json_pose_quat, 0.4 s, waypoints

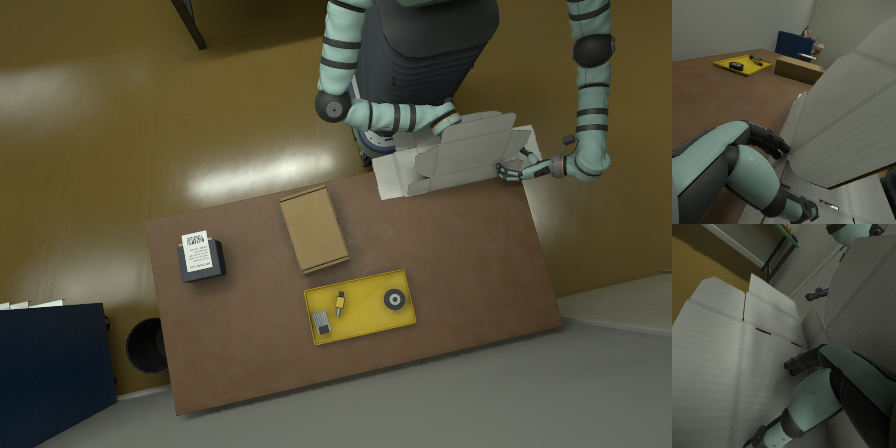R 406 8 735, -1 -2 -100, 61 79 -3, 81, tips 13 -10 103, 18 89 104, 4 90 106. L 471 122 785, -74 -37 -56, -55 82 17, 61, tips 13 -2 105, 19 -73 106, 3 -77 105. Base. Camera 706 -438 1975, -13 3 -99, 22 97 0
{"right": {"position": [0.406, 0.008, 0.735], "rotation": [0.003, -0.321, -0.947, 0.013], "gripper": 0.081, "thumb": [0.013, -0.010, 0.103], "index": [0.018, 0.089, 0.104], "middle": [0.004, 0.090, 0.106]}, "left": {"position": [0.471, 0.122, 0.785], "rotation": [0.464, 0.295, -0.833, 0.060], "gripper": 0.061, "thumb": [0.013, -0.002, 0.105], "index": [0.019, -0.073, 0.106], "middle": [0.003, -0.077, 0.105]}, "base": [0.000, 0.000, 0.000]}

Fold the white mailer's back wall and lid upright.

{"right": {"position": [0.407, 0.007, 0.729], "rotation": [0.008, -0.322, -0.947, 0.025], "thumb": [0.013, -0.010, 0.104], "middle": [0.002, 0.092, 0.105]}, "left": {"position": [0.471, 0.122, 0.784], "rotation": [0.465, 0.291, -0.834, 0.058], "gripper": 0.060, "thumb": [0.013, -0.003, 0.104], "index": [0.018, -0.073, 0.106], "middle": [0.003, -0.076, 0.105]}}
